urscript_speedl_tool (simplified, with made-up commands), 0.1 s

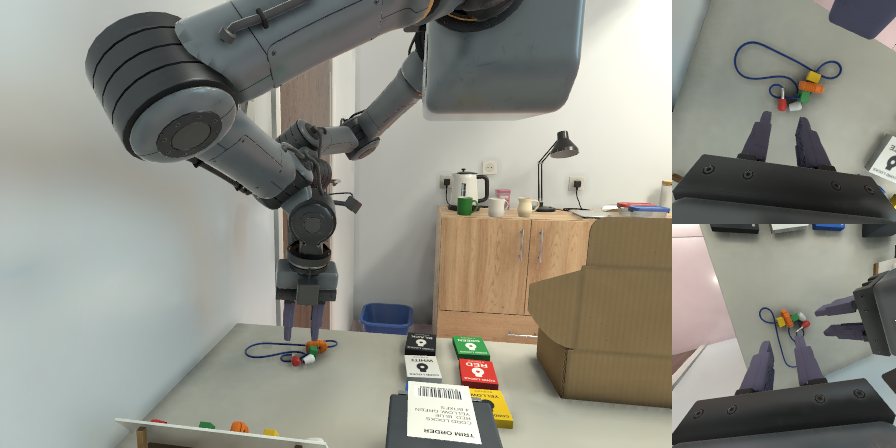R -43 250 819, 5 92 -39, -16 -37 -91, 30. L -58 309 703, -11 97 20, 99 8 14, 34. Base. Camera 380, 0 18 98, 100 0 0

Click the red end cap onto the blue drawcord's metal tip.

right: speedl(in_tool([0.000, 0.000, 0.000, 0.00, 0.00, 0.00]), a=5)
right: rq_move(174)
left: speedl(in_tool([-0.012, 0.021, -0.115, 0.22, 0.38, 0.03]), a=5)
left: rq_move(163)
set_base([0.000, 0.000, 0.00])
